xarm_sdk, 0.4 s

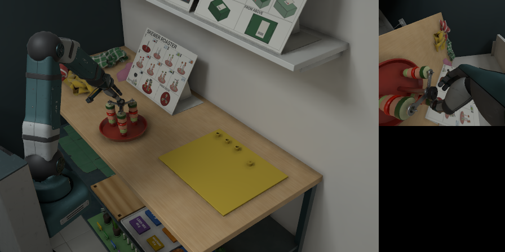R 575 206 168, 49 -28 -83, 50 87 0, 38, tips 15 21 124, 21 73 125, 4 74 125. Base. Camera -461 -941 1081, 66 49 -57, 60 -80 0
arm.set_servo_cartesian([574.7, 205.7, 168.3, 179.9, 34.4, 150.1])
arm.set_gripper_position(334)
arm.move_thumb(15.2, 20.6, 124.3)
arm.move_index(21.1, 72.9, 125.2)
arm.move_middle(4.3, 73.5, 125.5)
base.move(0.0, 0.0, 0.0)

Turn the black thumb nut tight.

arm.set_servo_cartesian([574.7, 205.5, 151.5, 179.8, 34.3, 150.1])
arm.set_gripper_position(238)
arm.move_thumb(15.2, 26.6, 124.3)
arm.move_index(21.1, 68.9, 125.2)
arm.move_middle(4.3, 68.5, 125.5)
base.move(0.1, 0.0, 0.0)
